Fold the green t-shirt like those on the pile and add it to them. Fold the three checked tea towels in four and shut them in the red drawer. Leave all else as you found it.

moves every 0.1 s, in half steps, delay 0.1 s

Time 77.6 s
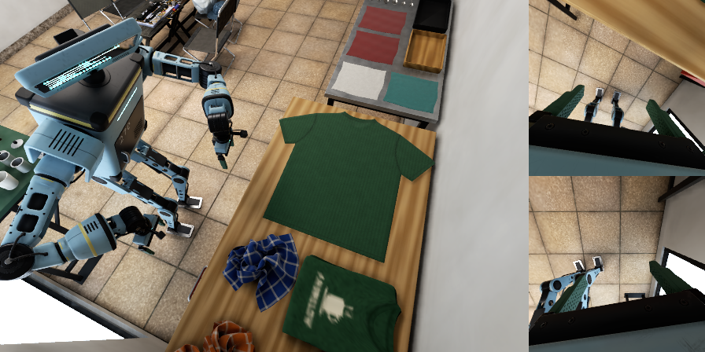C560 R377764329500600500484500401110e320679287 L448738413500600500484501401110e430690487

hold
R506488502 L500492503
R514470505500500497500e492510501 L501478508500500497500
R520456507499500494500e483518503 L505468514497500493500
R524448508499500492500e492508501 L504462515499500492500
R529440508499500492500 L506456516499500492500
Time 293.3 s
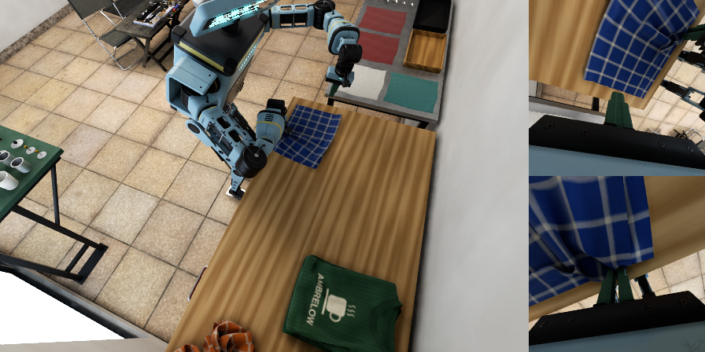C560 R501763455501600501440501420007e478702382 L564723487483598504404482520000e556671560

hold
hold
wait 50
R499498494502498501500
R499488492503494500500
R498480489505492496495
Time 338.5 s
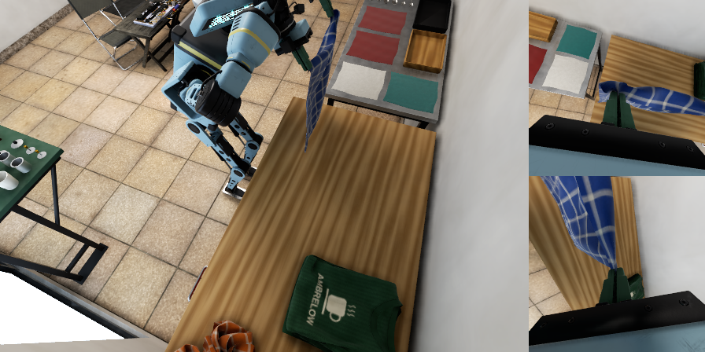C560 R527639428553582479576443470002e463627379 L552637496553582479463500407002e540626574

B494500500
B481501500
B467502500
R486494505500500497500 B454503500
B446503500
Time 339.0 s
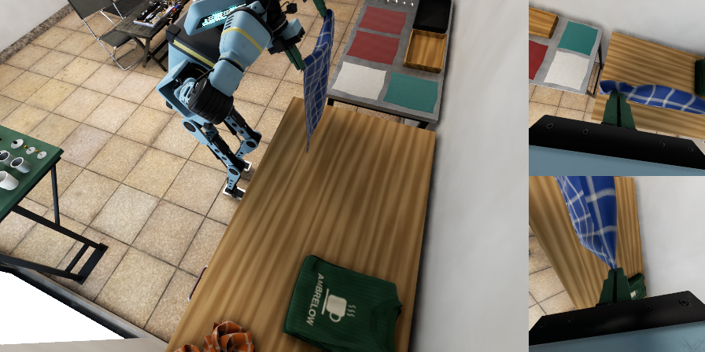C560 R519640432553582479577443470002e456627382 L544638499553582479463500407002e533626577

B443503499
L500500500 B445503499
B451503500
R503502500 B461503500
B475502500
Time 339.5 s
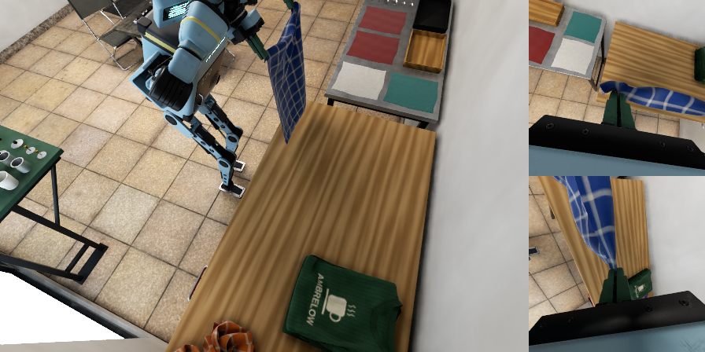C560 R490639445554582479576442470002e428627395 L516637512554582479463500407002e506626590

B490501500
hold
hold
hold
hold
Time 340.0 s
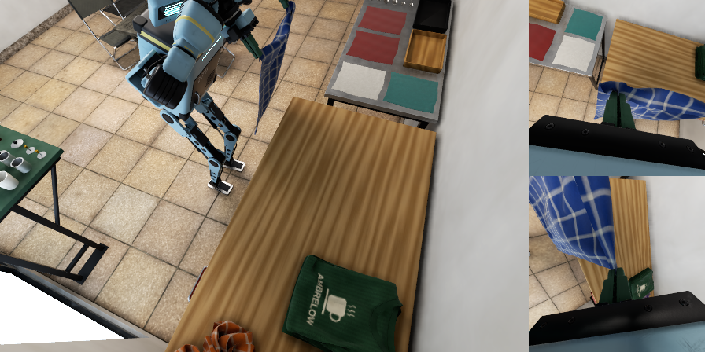C560 R488640446553582479576443470002e423627398 L514638514553582479463500407002e500626593

hold
hold
hold
hold
hold
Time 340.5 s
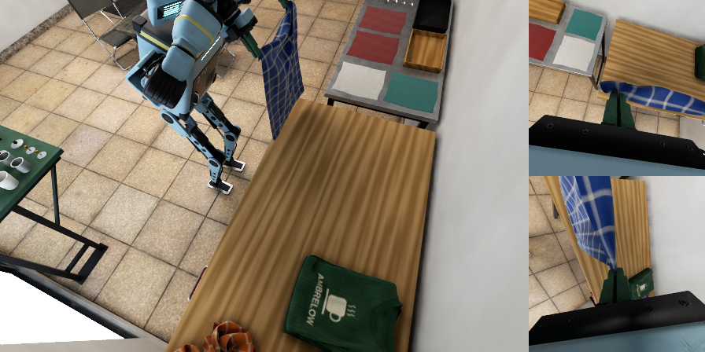C560 R487639446553582479576443470002e423627398 L513637514553582479463500407002e500626593

R494522505503500507500 L494522505503500507500
R490548507505500514500 L491548509505500514500
R489566509508500520500 L490566510509500519500e509520511
R487574511508500523500 L487574511508500523500e503512517
R483580510510500524500e508524489 L483578510508500526500e507520515
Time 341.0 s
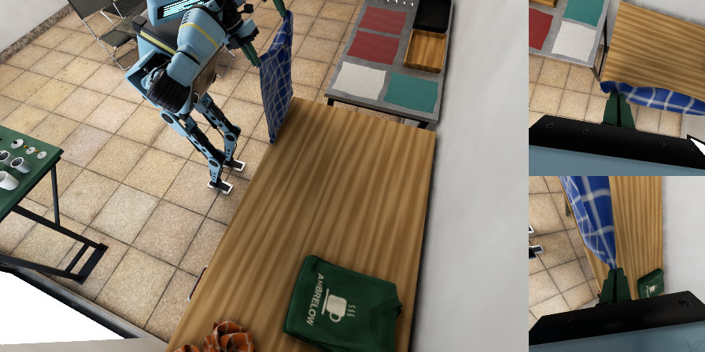C560 R485651448543588483582453467002e424631396 L510649516544588483463500407002e502629594

R481582509511500525500e498516489 L481582509510500527500e515530506
R484584506511500525500e501520488 L485584507511500525500e517536500
R486576505510500524500 L488576503508500523500
R489566505508500520500 L490566503508500520500
R490552503506500516500 L492552504507500517500
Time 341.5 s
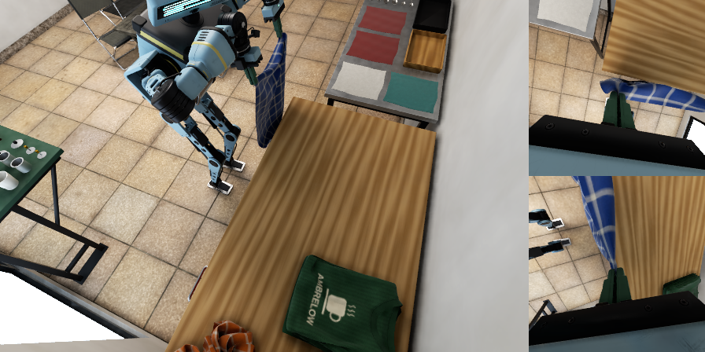C560 R481672450522597491590476464002e426637394 L506670518522597491463500407002e506637596

R494530501503500510500 L493528503
L497508500
hold
hold
hold
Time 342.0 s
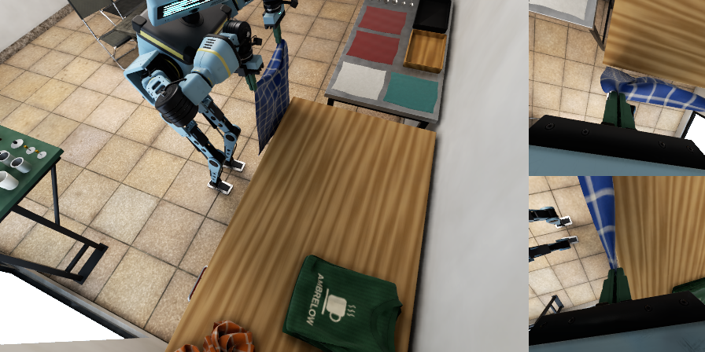C560 R480678450516598493591482464002e428641393 L505676518516598493463500407002e507641596

R500500500502500501500
L501500498
hold
hold
hold
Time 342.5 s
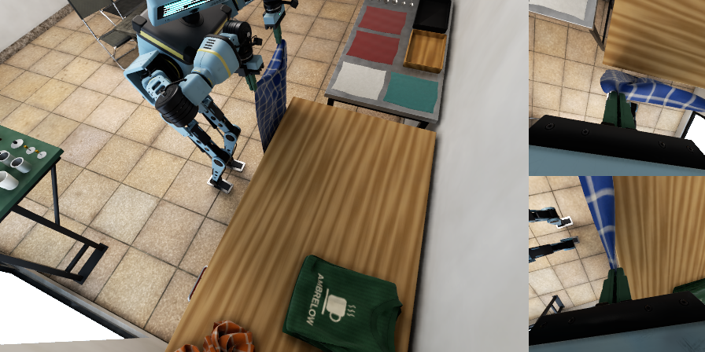C560 R480678450516599494592483464002e428641393 L505676518516598493463500407002e507641596

B503500500
B513500500
B528499500
L510502497 B541499500
B551499500
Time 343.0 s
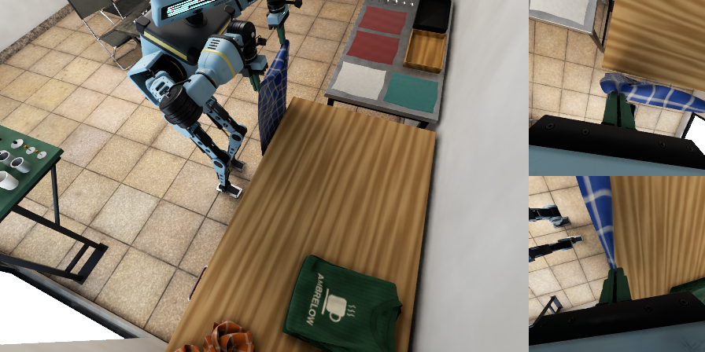C560 R486677448517598494591482464002e433641390 L512675516517598493463500407002e513641593

B556499501
B557499501
B552499500
B543499500
B531499500
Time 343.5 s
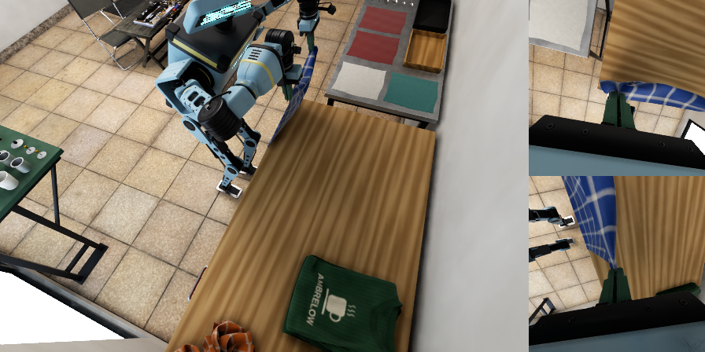C560 R516678435516599494592483464002e461641379 L541676503516598493464500407002e540641582

B516500500
hold
hold
hold
hold
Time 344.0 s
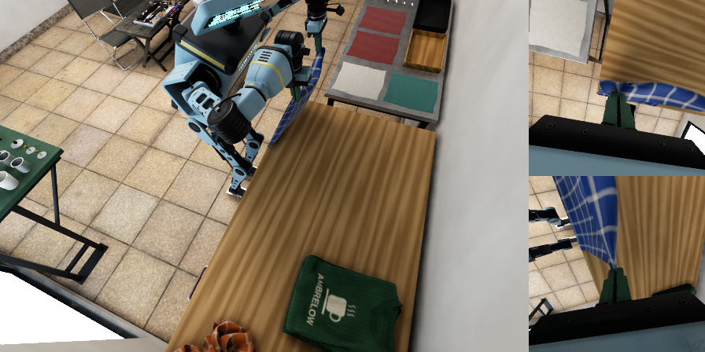C560 R520678434516598494592483464002e469641376 L546675502517598493463500407002e548641579

hold
hold
hold
hold
hold
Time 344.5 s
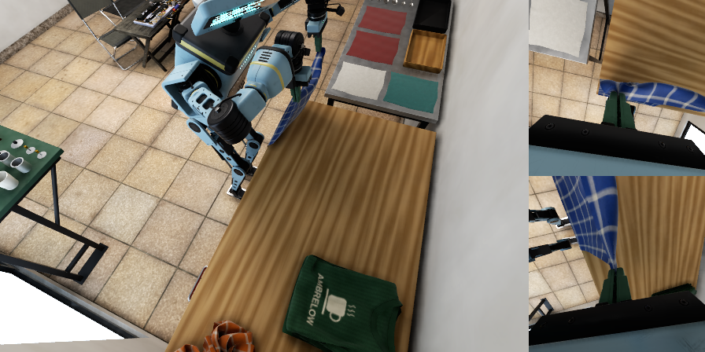C560 R520678433516599494592483464002e469641376 L546676501516598493464500407002e548641579

hold
R514502495500500503500 L512502497502500501500
R526506492 L526506492502500504500
R535510489502500504500 L535510489501500506500
R539510486502500504500 L539510486501500506500
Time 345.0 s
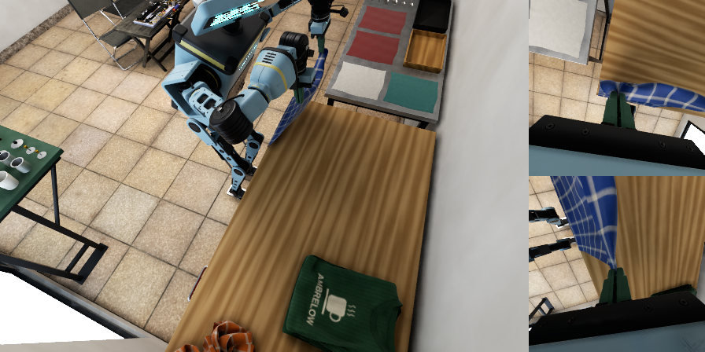C560 R524679432514599494592484464002e470642376 L550677500514599494464500407002e549642578

R542510486503500507500 L542510483502500504500
R546512484503500507500 L544512483502500504500
R550514482503500507500 L550514482503500507500
R551516480501500506500 L553516481503500507500
R554518480503500507500e526508519 L556516481503500507500
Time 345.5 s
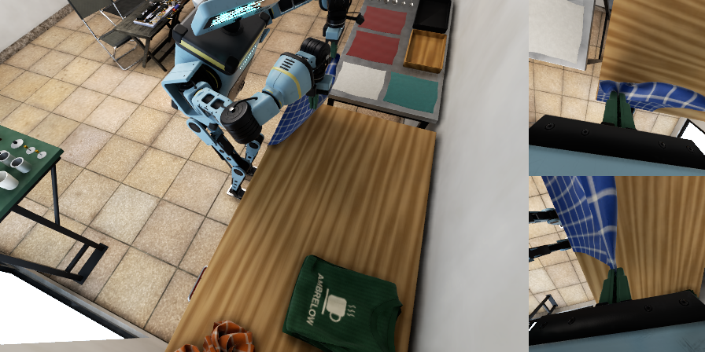C560 R537682428508600497593491463002e476646379 L562680496508600497464500407002e551645572

R554518480503500507500e528504523 L554516480503500507500
R554516480501500506500 L554516480503500507500
R554518480501500506500 L554518480502500504500
R551520480504500505500 L552520479502500504500
R550518482502500504500 L550520479502500504500
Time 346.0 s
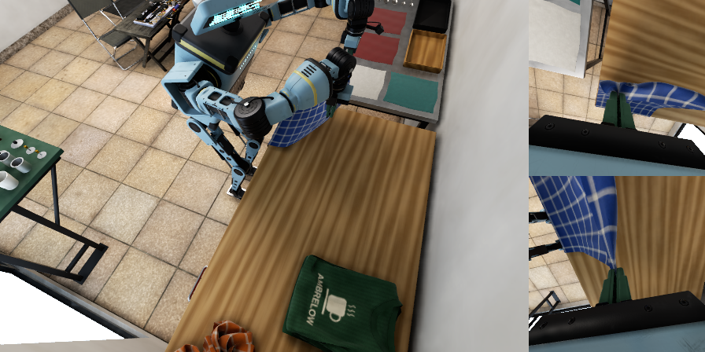C560 R552687422501600499593499463002e485648386 L578685490502600499464500407002e553648562

R548518481502500504500 L548520481502500504500e502504457
R546518481502500504500 L546518484502500504500e498504462
R542518483500500503500 L542516483500500503500e498506462
R537516487500500503500 L536514484500500503500
R533514489500500503500 L532514486500500503500
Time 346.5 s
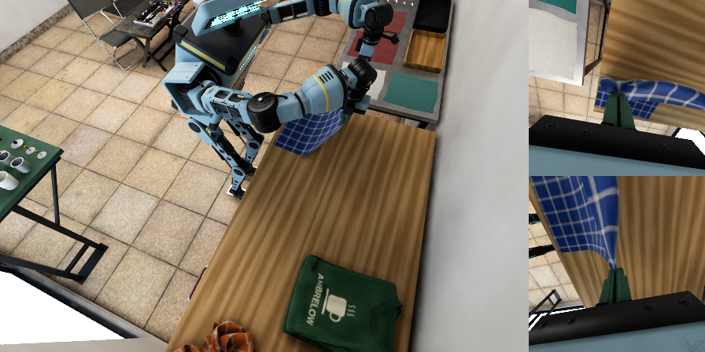C560 R565692417497600501593503463002e493652394 L590690485497600501463500407002e554651551

R527512490500500503500 L528514488500500503500
R515506493
L504500498
hold
hold
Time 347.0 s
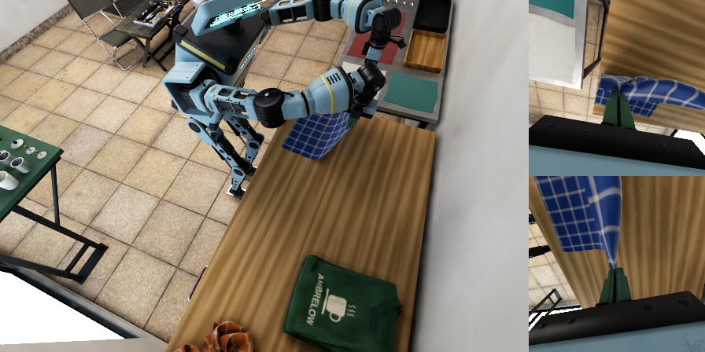C560 R569694415495600502593505464002e497654401 L595692483495600502463500407002e553652543

hold
hold
R508516499 L510518497
R515532496500502500500 L519536494501502498500
R519544494498502499500 L522546494500502497500
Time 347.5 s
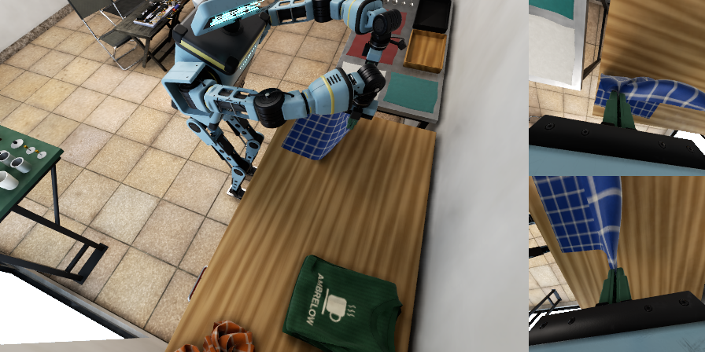C560 R570697415495600502593505463002e498654401 L596695483495600502463500407002e553653543

R519546494500502497500e505516506 L522546494
R515548496500502497500 L519548494500502497500
R512546497500502497500 L514550495500504497500
R510550497498502499500 L512554497498504496500
R508546499500504497500 L511548498
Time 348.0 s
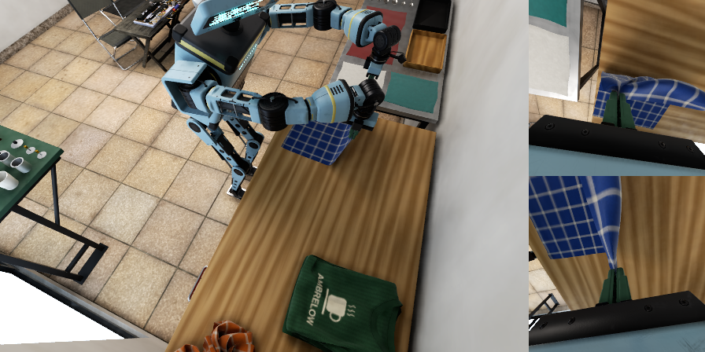C560 R574710413497600501592503461002e500660403 L601708481498600501461500408002e553660540

R506544499498504496500 L506542499500502497500
R501538498 L503538500500504497500
R497532500500502497500 L496532502
R495526504 L486526505500502503500
R480522510500502500500 L469520515502502504500e507500532
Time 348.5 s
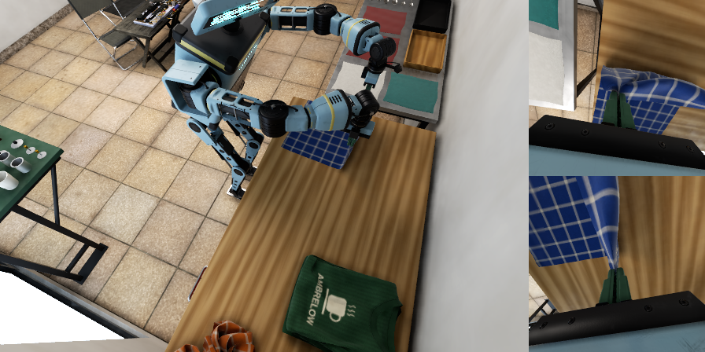C560 R575720413500600500591500459002e500666401 L601719481499600500458500409002e555666541

R463518517e476500461 L451518524502500504500
R445514525500502500500e469498451 L436514530501500506500
R435512529e465498450 L428514535503502507500
R431514531e464500454 L425516535504502508500
R432516530502502501500e468500462 L428520535504502508500
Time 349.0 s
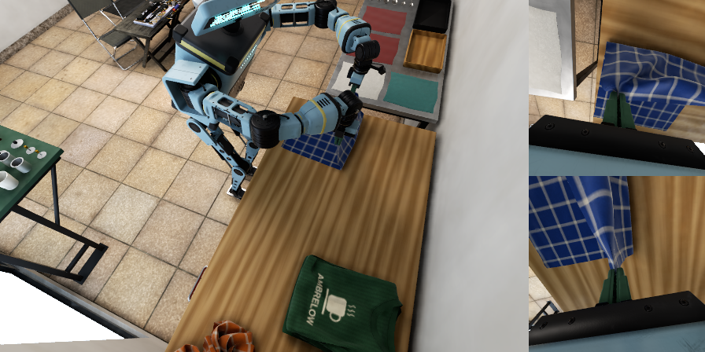C560 R562725419501600499591499458002e493667390 L586724489495600502457500410002e556667556

R438520527 L436522530503500507500
R447524526502500504500 L444526526503500507500
R451528524 L447530526503500507500
R452530522502500504500 L450532525503500507500
R453530520502500504500 L451532524504500505500
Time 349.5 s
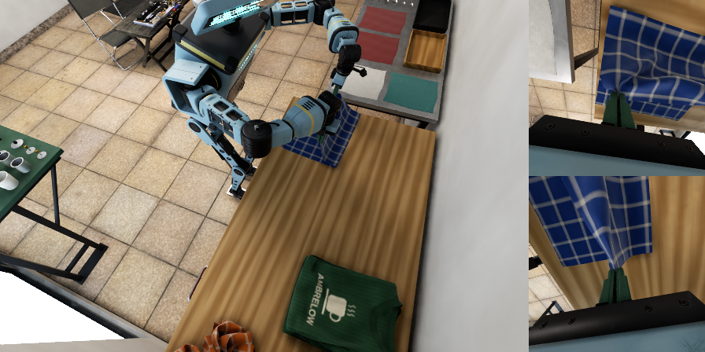C560 R547731427499600500590501457002e486669382 L569731497490599505457500410002e556670568

R456532520502500504500 L452534522504500505500
R458532521502500504500 L455534522502500504500
R459530520502500504500e493510493 L458532521502500504500
R462530519 L458530521501500506500e496510519
R463528517502500504500 L460528521501500506500
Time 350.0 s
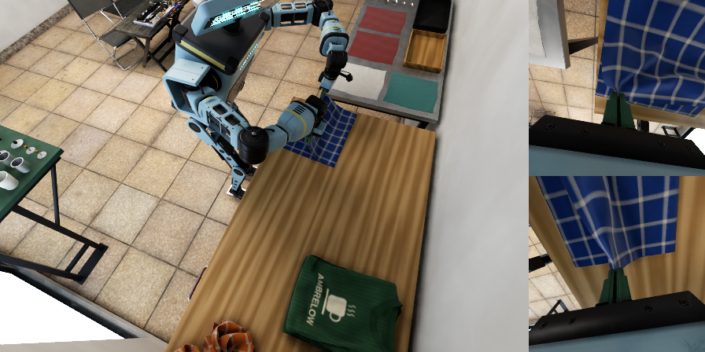C560 R535740432496600502590504457002e482673379 L556740503485599507457500410002e555675574

R466526517 L463528517
R467526515502500504500 L466530517502502504500
R469524515 L468524517
R472522515500500503500 L471522513503500502500
R476520512500500503500 L473522513
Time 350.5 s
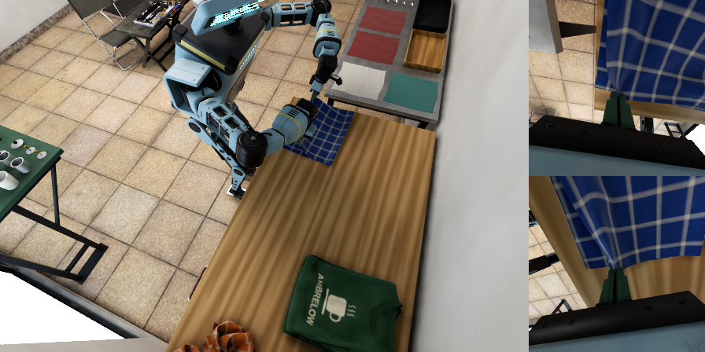C560 R526747437493600503590507457002e481677378 L546747508482598508457500410002e554679579

R480516510 L477518511500500503500
R488510506502500501500 L488510506
hold
L500500500
hold
hold
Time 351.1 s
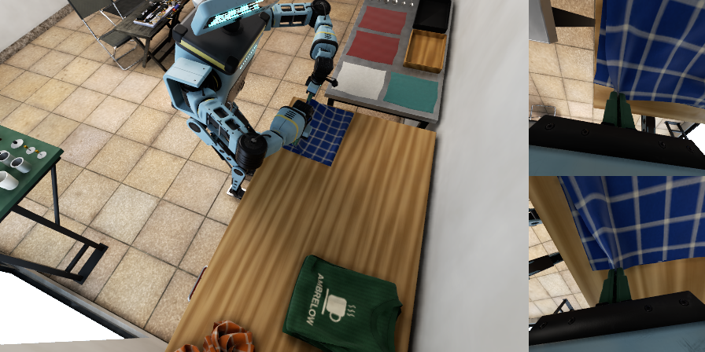C560 R522750439492600504590509457002e480679378 L543750509481598509457500410002e553681580

hold
L499500502
hold
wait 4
R496508502 L494508501
R492518504500500497500 L489518502
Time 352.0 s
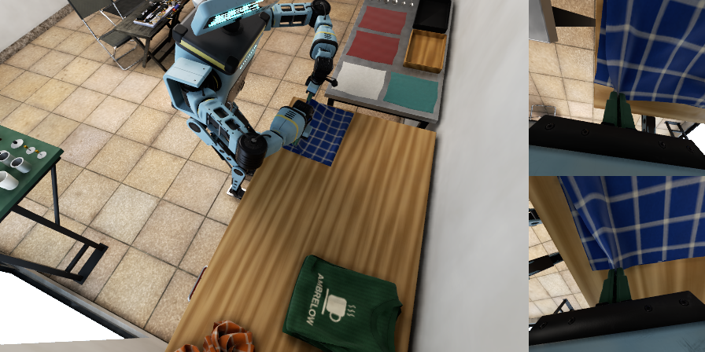C560 R522750439492600504590509457002e480679378 L542751510481598509457500410002e553681580

R490524503498500496500 L488524503
R492526501496500495500 L490528503
R496530502497500493500 L493532503500500497500
R499532502497500493500 L497532500498500496500e500508500
R498528499497500493500e500506500 L500526500498500496500
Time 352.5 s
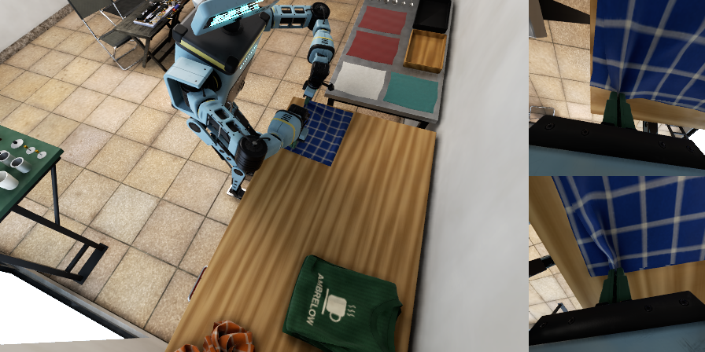C560 R520758440497600502590503457002e480683378 L540758510482598509457500410002e552685580

R500520500 L500522500498500496500
R502510501500500497500
L500504500
hold
hold
R500500500500500500540 L500500500500500500540
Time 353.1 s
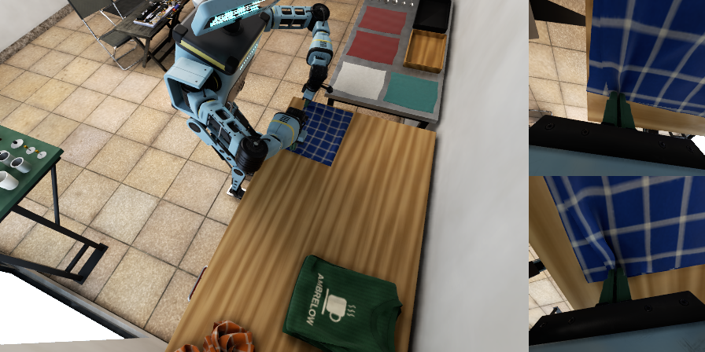C560 R520762440500600500590500457002e480684378 L540762510484598507457500410002e552686580

R500500500500500500540 L500500500500500500540
R500500500500500500540 L500500500500500500539
R500500500500500500534
hold
hold
